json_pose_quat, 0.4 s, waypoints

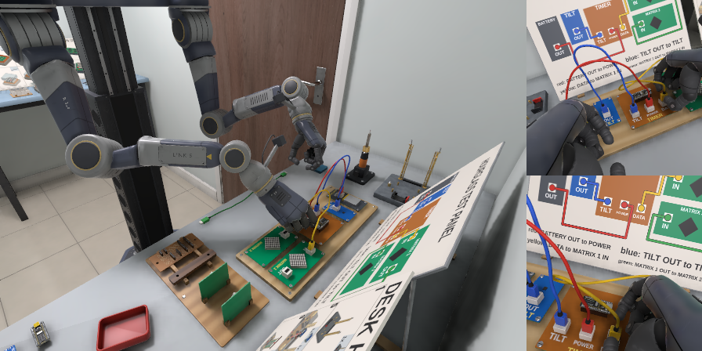R 634 95 35, 8 47 -88, 99 -11 3, 10, tips 18 29 106, 18 65 108, 7 43 70, -10 41 61, -21 40 56. L 534 221 91, 0 -40 -92, -100 1 0, 13, tips 17 -27 106, 17 -67 107, 7 -43 74, -10 -40 66, -21 -39 59. Base. Camera 913 -362 491, -57 63 -53, 74 68 1
{"right": {"position": [0.634, 0.095, 0.035], "rotation": [0.150, -0.720, -0.649, -0.192], "gripper": 0.010, "thumb": [0.018, 0.029, 0.106], "index": [0.018, 0.065, 0.108], "middle": [0.007, 0.043, 0.070], "ring": [-0.010, 0.041, 0.061], "little": [-0.021, 0.040, 0.056]}, "left": {"position": [0.534, 0.221, 0.091], "rotation": [0.142, 0.688, -0.697, 0.143], "gripper": 0.013, "thumb": [0.017, -0.027, 0.106], "index": [0.017, -0.067, 0.107], "middle": [0.007, -0.043, 0.074], "ring": [-0.010, -0.040, 0.066], "little": [-0.021, -0.039, 0.059]}, "base": [0.000, 0.000, 0.000]}

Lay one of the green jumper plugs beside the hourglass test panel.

{"right": {"position": [0.623, 0.069, 0.073], "rotation": [0.152, -0.711, -0.660, -0.188], "gripper": 0.011, "index": [0.018, 0.066, 0.108], "middle": [0.007, 0.043, 0.074], "ring": [-0.010, 0.041, 0.065], "little": [-0.021, 0.039, 0.059]}, "left": {"position": [0.467, 0.258, 0.070], "rotation": [-0.002, 0.710, -0.705, -0.004], "gripper": 0.012}}
